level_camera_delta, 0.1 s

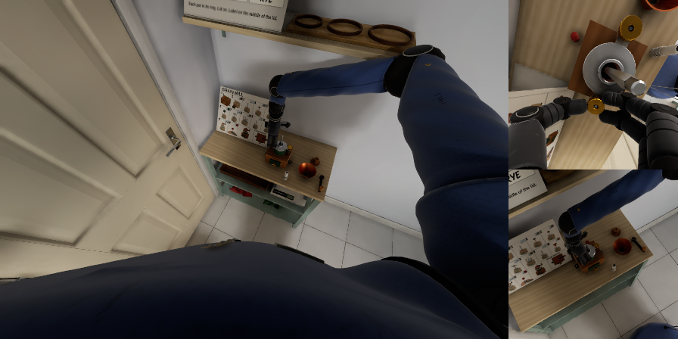R 103 795 674, -1 100 0, -11 0 -99, 19, tips 0 -20 158, 15 23 160, -15 20 159. Base. Camera 930, 0 86 52, 100 0 0

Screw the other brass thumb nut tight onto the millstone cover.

R499499500500492500498t500501500i500500501m500501501 B500500500
